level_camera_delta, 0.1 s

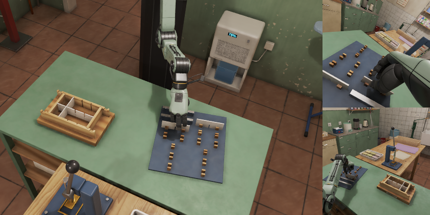R 191 1246 953, 13 99 -2, -17 0 -99, 14, tips 19 40 149, 31 73 150, 8 73 150, -13 48 79. Base. Camera 1333, 6 77 63, 100 -7 0

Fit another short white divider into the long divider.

R499503500500500500501t500499500i500499500m500500500r500500500 B500500500
